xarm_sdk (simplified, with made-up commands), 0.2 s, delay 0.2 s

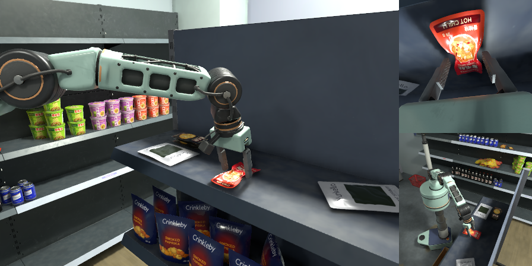R 319 -752 18, 23 -16 -96, 57 82 0, 62. Camera -340 -740 322, 95 12 -29, 12 -99 -2
arm.set_servo_cartesian([319.3, -752.2, 17.7, 179.9, 16.1, 145.3])
arm.set_gripper_position(661)

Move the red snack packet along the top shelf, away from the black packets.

arm.set_servo_cartesian([294.9, -734.1, 71.9, 179.9, 16.1, 145.2])
arm.set_gripper_position(850)
